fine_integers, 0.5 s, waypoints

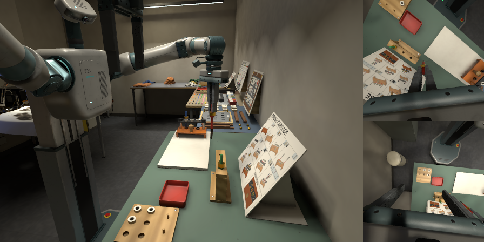R 463 -348 512, 0 0 -100, 0 100 0, 128. L 651 32 308, -1 0 -100, -73 68 1, 11. Base. Camera 698 -831 528, -20 93 -30, 98 20 -3
46288,-34818,51171,-11,-31395,21,12800,65095,3181,30765,12507,-28714,-79,1078,0,0,0

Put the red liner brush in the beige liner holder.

46285,-34742,51184,-9,-31390,35,12800,69313,-8517,28887,12697,-28785,-71,0,-28,44,4
